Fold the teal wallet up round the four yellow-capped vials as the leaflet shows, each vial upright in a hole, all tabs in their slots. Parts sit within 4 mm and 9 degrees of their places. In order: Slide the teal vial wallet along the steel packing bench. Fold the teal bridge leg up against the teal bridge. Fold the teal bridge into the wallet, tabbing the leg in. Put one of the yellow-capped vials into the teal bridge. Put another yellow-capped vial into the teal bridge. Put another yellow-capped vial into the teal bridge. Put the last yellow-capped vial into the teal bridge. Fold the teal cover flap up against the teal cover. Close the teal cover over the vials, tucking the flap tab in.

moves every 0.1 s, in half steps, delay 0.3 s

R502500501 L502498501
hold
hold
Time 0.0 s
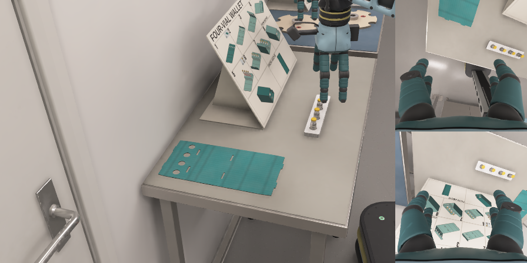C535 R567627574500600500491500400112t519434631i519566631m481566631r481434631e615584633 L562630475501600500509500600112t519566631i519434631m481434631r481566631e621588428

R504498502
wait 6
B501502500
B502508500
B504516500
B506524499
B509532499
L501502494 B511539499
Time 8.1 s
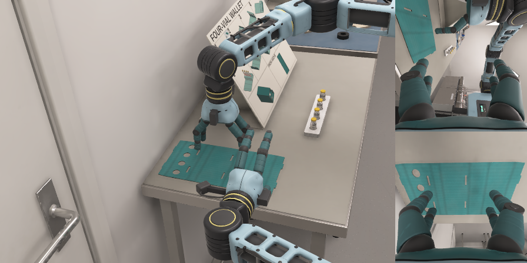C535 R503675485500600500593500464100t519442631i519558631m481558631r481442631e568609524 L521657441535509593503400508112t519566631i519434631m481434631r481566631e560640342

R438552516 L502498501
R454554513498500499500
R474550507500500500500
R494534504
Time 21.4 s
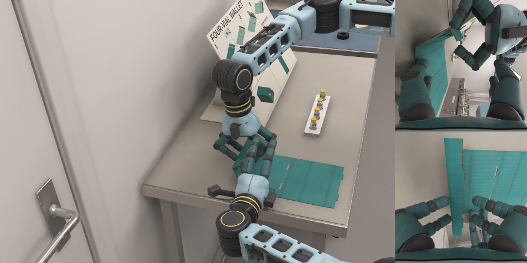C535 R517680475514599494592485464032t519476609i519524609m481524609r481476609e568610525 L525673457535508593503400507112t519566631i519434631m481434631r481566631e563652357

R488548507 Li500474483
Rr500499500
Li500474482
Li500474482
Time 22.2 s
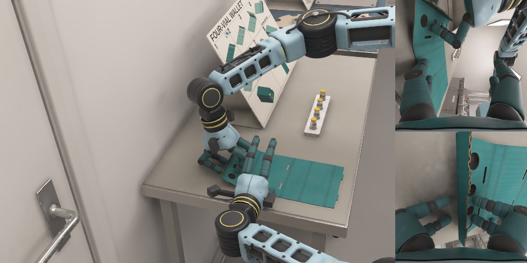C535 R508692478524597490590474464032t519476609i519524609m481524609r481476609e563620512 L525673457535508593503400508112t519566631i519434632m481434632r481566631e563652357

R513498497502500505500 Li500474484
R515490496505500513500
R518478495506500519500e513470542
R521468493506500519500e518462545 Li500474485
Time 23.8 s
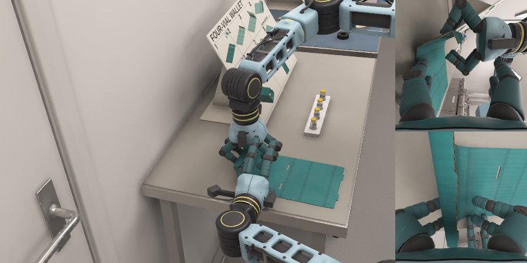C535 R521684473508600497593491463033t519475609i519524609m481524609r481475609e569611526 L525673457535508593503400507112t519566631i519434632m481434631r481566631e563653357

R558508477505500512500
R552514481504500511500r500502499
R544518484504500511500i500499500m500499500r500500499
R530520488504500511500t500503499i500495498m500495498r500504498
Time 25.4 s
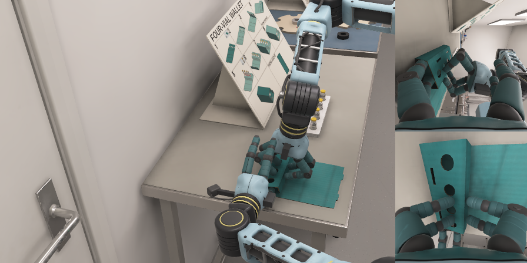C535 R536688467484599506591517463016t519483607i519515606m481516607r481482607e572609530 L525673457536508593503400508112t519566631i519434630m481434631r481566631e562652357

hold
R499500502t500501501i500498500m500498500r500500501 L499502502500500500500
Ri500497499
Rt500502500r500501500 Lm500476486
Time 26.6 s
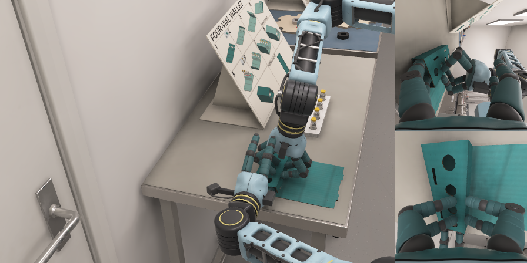C535 R535687467484598506591517463011t519486607i519513608m481513608r481486607e573609530 L525672457536507593502400507112t519566631i519430630m481430630r481566631e562652358

hold
Rm500501501 L502518505m500479488
Li500478487
Li500477487m500478487
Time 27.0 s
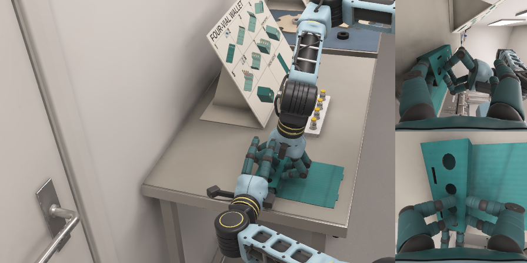C535 R535688467484598507591518463011t519486608i519514608m481514608r481484608e572609530 L525673456535508593503400508112t519566631i519436632m481436632r481566631e562652358

R499502502500502500500i500501500 Li500477487m500477487
R499504502501502503500
R499506502502502505500 Li500476487
R499508502504500511500 Lm500477487
R499508502505500512500 Lm500476487
R499510502505500512500
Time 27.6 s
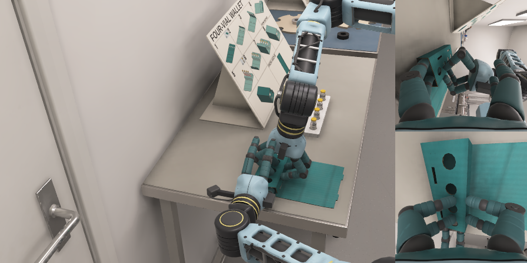C535 R535688467483598507591518463013t519486608i519514609m481515609r481484608e572609530 L525673457535509593503400508112t519566631i519436631m481436631r481566631e562652358

R499510502504500511500 Li500476486
R499510502 Lm500476487
R499508502 Li500476486
hold
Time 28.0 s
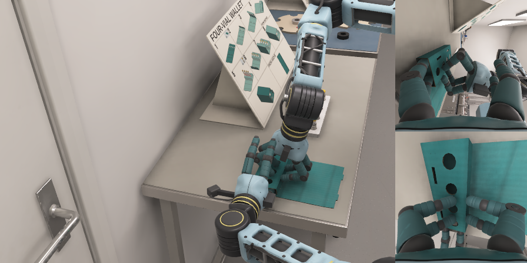C535 R535688467477597510590525463013t519486608i519515609m481515609r481484608e572609529 L525673457535509593503400508112t519566631i519435631m481435631r481566631e562652358

R498506504500500500500 Li500475486
hold
Lm500475486
L501520503
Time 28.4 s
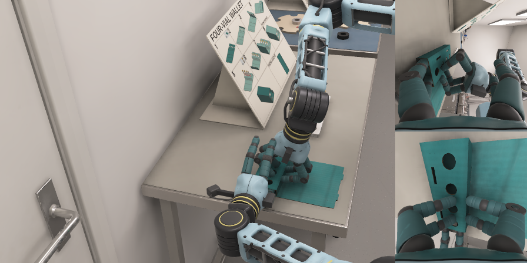C535 R535689467474596511589528463013t519485608i519515609m481515609r481484608e572609529 L525673457536509593503400508112t519566631i519435631m481435632r481566631e562652358

hold
L501516503m500475484
L500506504500502500500m500475484
L501498503500506500500i500475485
L498498499m500476484
R499500502t500499501r500499501 L496502494
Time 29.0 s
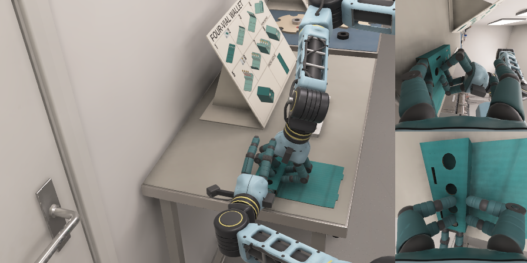C535 R535689467474596511589528463013t519485608i519515609m481515609r481484608e572609529 L525673457536508593503400508112t519566631i519434631m481435633r481566631e562652358

R499482502t500497501i500501500m500502500r500498501 L492506480i500482489m500482488
R503462508t500495501i500504500m500504500r500497500 L485506466i500484490m500484490
R515446523497500496500t500495500i500505500m500505500r500497500 L480502446i500486491m500486491
R532448545497500492500t500497500 L476492430i500487491m500487492
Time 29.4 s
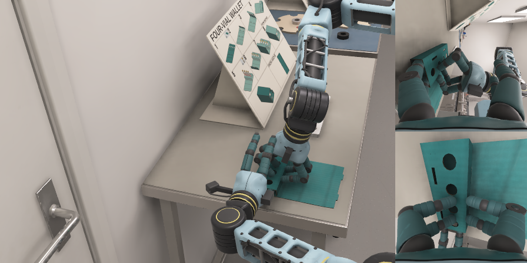C535 R535689467474596511589528463013t519486608i519515609m481515609r481484608e572609529 L525671457539507592503400507112t519566631i519428628m481428628r481566631e562652359

R552464575496500485500 L479476429i500494496m500493496
R568482598494500481500 L483464436i500498498m500496498
R578494612493500479500 L488462452i500505503m500503502
R585498618491500478500 L494470468i500512506m500512507
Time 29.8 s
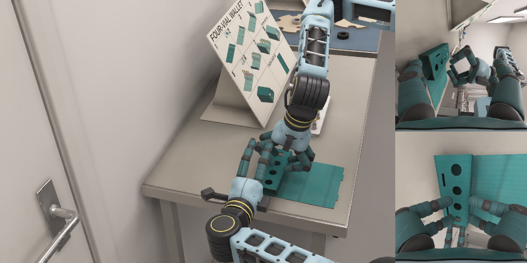C535 R536682471476596510589526463023t519480609i519519609m481519609r481481609e575606534 L522671451538507592503400507112t519566631i519423626m481423625r481566631e562651356

R585500618491500478500 L500482482i500512506m500514507
R579500610493500479500
R571500600494502481500 L502498496m500506503
R560502583495500482500 Li500503501
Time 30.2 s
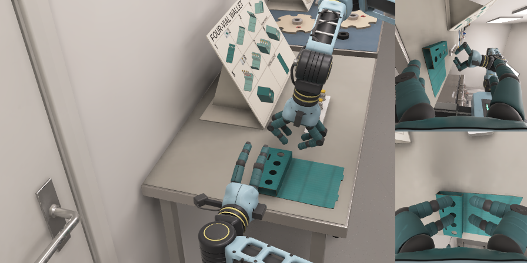C535 R548680488486599505591515462024t519480609i519520609m481520609r481480609e594607549 L519665441538508592503400508112t519566631i519425627m481423626r481566631e562648349

R542512559497500487500
R527518536500500491500
R514516518
hold
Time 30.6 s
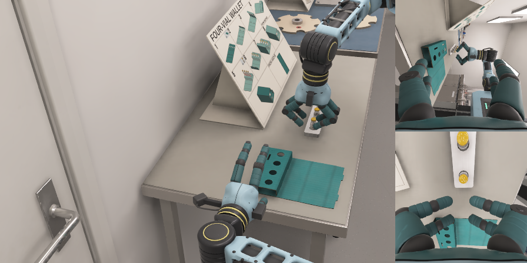C535 R560680505496600500592504462024t519480609i519520609m481520609r481480609e617610557 L519664440538508592503400508112t519566631i519433630m481433631r481566631e562648349

hold
hold
hold
hold
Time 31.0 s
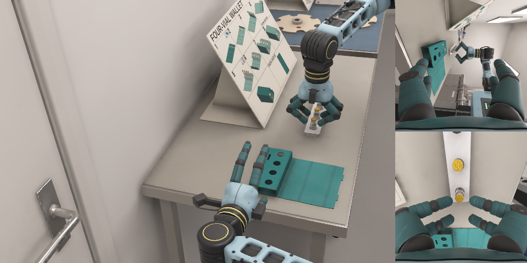C535 R564682510500600500592500462024t519480609i519520609m481520609r481480609e622611557 L519664440538508592503400508112t519566631i519434631m481433631r481566631e562648349

hold
R502498496
R503498495
hold
R504498497
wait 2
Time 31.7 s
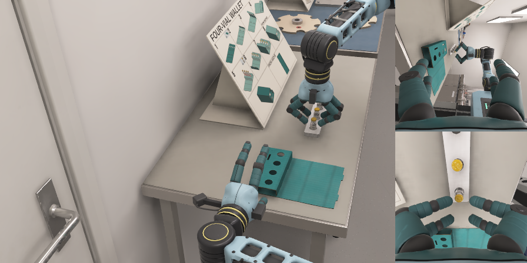C535 R564682510500600500592500462024t519480609i519520609m481520609r481480609e622611557 L519664441538508592503400508112t519566631i519434631m481433631r481566631e562648349

R496500498
R493504496
R493510496
R496514498
R501518498
R503518499
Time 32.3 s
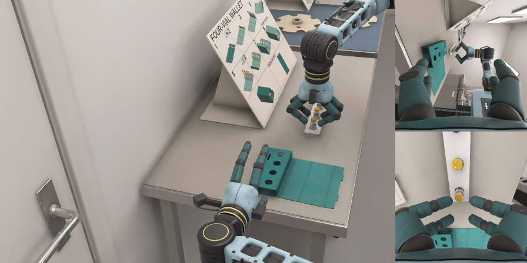C535 R563682510500600500592500462024t519480609i519520609m481520609r481480609e621611557 L519664441538508592503400508112t519566631i519434631m481433631r481566631e562648349

R501514498
R501510498
hold
hold
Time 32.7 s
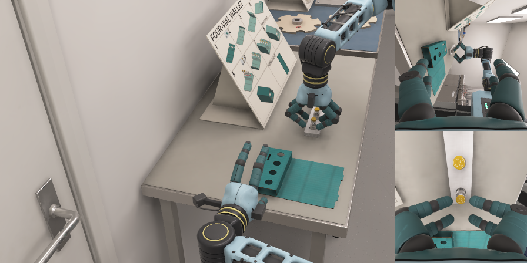C535 R563685509500600500592500462024t519480609i519520609m481520609r481480609e620612557 L519664441538508592503400508112t519566631i519434631m481433631r481566631e562648349

hold
Rt500505500i500495500m500495500r500505500
hold
Rt500505500m500495500r500505500
Rt500505500i500495500m500495500r500505500
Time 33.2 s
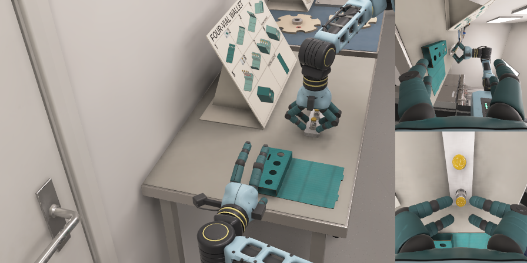C535 R563687509500600500592500462024t519480609i519520609m481520609r481480609e619612557 L519664440538508592503400508112t519566631i519434631m481433631r481566631e562648349

Rt500505500i500495500m500495500r500505500
Rt500505500i500495500m500495500r500505500
Rt500499500i500501500m500495500r500505500
Rm500495500r500505500
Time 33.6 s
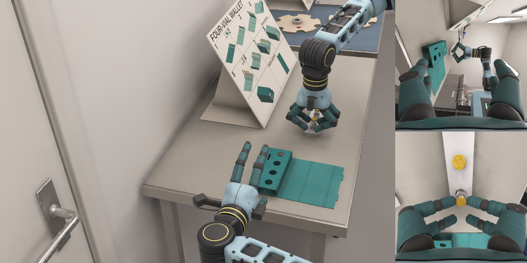C535 R563687509500600500592500462013t519486609i519515609m481515609r481486609e619612557 L519664440538508592503400508112t519566631i519434631m481433631r481566631e562648349

Rm500495500r500505500
Rm500495500r500504500
Rt500502499i500497498m500499499r500501499
Rt500503499i500495498m500498498r500502498
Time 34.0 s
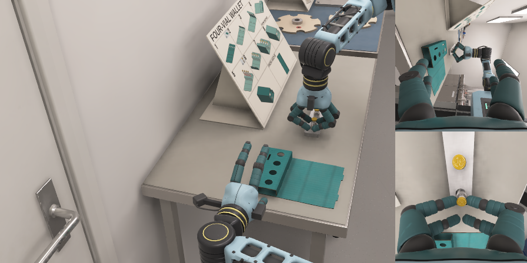C535 R563686509500600500592500462012t519487609i519515610m481509609r481492609e619612557 L519664440538508592503400508112t519566631i519434631m481433631r481566631e562648349

R503494499m500498497
R503478499t500503499r500502498
R497458496
R483440480495500502500
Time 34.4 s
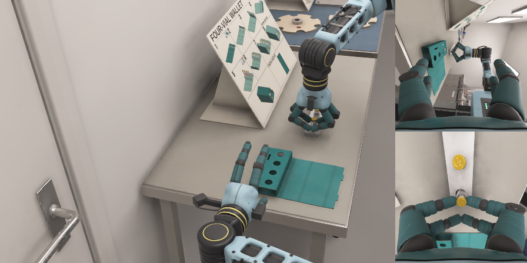C535 R563687509500600500592500462010t519487609i519514609m481507609r481493609e619612557 L519664441538508592503400508112t519566631i519434631m481433631r481566631e562648349

R465434458489500504500e462476495 Le498500504
R441452431484500505500 Le496492500
R423476411480500508500
R415494400478500509500
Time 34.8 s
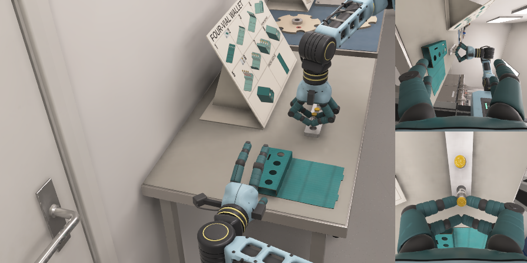C535 R562681509500600500592500462009t519488609i519514609m481507608r481494608e620611557 L519664441538508592503400508112t519566631i519434631m481433631r481566631e562648349

R414502398477500511500
R423504408477500511500
R436510422479500510500
R457518447
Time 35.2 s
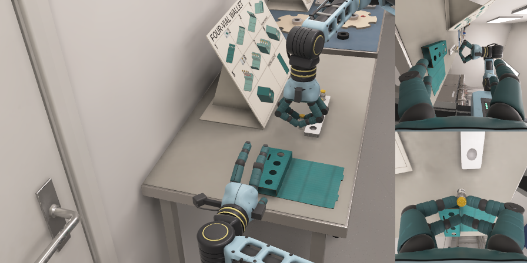C535 R550675496496599490592499462009t519488609i519514609m481507608r481494608e606606554 L519664440538508592503400508112t519566631i519434631m481433631r481566631e562647349

R476526468
R491522487
hold
hold
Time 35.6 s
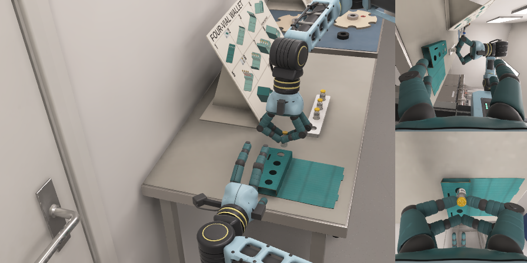C535 R538677482492597479592499462009t519488609i519514609m481507608r481494608e594606549 L519664440538508592503400508112t519566631i519434631m481433631r481566631e562647349

hold
hold
R501500498
hold
